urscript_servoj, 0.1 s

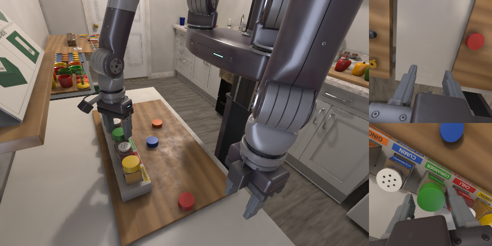R joints -27 60 23 70 0 27 167, 468 20 121, 0 0 -100, -64 77 0, 59. L joints 42 37 32 105 -2 5 -39, 298 401 163, 0 0 -100, 0 -100 0, 47. Torso joints 881. Base. Camera 525 525 495, -43 -71 -57, -88 47 7
servoj([-0.4704, 1.0502, 0.3947, 1.2170, 0.0049, 0.4762, 2.9121]) # right
rq_move(94) # right
servoj([0.7251, 0.6496, 0.5630, 1.8379, -0.0373, 0.0871, -0.6885]) # left
rq_move(128) # left
set_torso([0.881])
set_base([0.000, 0.000, 0.0000])

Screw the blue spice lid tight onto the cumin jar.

servoj([-0.4705, 0.9979, 0.4001, 1.2554, 0.0036, 0.4862, 2.8522]) # right
rq_move(83) # right
set_base([0.000, 0.000, -0.0003])
